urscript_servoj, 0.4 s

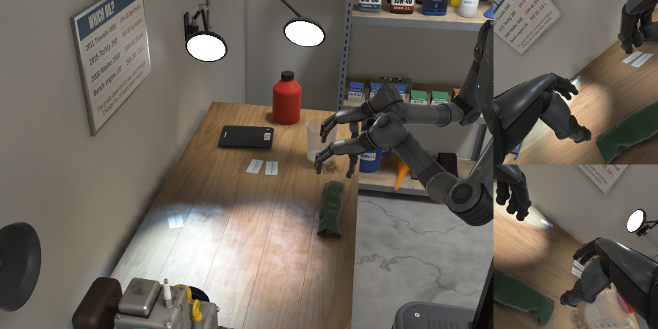R joints 2 17 -37 117 -19 -71 45, 524 -101 225, 21 0 -98, 98 -3 21, 76, tips 16 1 124, 28 93 125, 6 93 125, -17 93 121. L joints 24 42 -60 118 -6 -73 74, 527 73 223, 22 0 -98, -98 3 -22, 76, tips 17 0 123, 28 -93 125, 6 -93 124, -17 -93 121. Torso joints 823. Base. Camera 544 1505 1126, 15 -83 -53, -98 -17 -1
servoj([0.0279, 0.2923, -0.6385, 2.0418, -0.3300, -1.2425, 0.7835]) # right
rq_move(54) # right
set_thumb([0.016, 0.001, 0.124]) # right
set_index([0.028, 0.093, 0.125]) # right
set_middle([0.006, 0.093, 0.125]) # right
set_ring([-0.017, 0.093, 0.121]) # right
servoj([0.4270, 0.7395, -1.0467, 2.0651, -0.1010, -1.2778, 1.3002]) # left
rq_move(52) # left
set_thumb([0.017, 0.000, 0.123]) # left
set_index([0.028, -0.093, 0.125]) # left
set_middle([0.006, -0.093, 0.124]) # left
set_ring([-0.017, -0.093, 0.121]) # left
set_torso([0.823])
set_base([0.000, 0.000, 0.0000])

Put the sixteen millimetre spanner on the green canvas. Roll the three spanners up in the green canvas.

servoj([0.0228, 0.2930, -0.6408, 2.0308, -0.3353, -1.2285, 0.7893]) # right
rq_move(53) # right
set_thumb([0.017, 0.000, 0.124]) # right
set_index([0.027, 0.093, 0.125]) # right
set_middle([0.006, 0.094, 0.125]) # right
set_ring([-0.016, 0.093, 0.121]) # right
servoj([0.4230, 0.7382, -1.0546, 2.0552, -0.1109, -1.2685, 1.3083]) # left
rq_move(53) # left
set_index([0.027, -0.093, 0.125]) # left
set_ring([-0.016, -0.094, 0.121]) # left
set_torso([0.836])
set_base([0.000, 0.000, 0.0001])
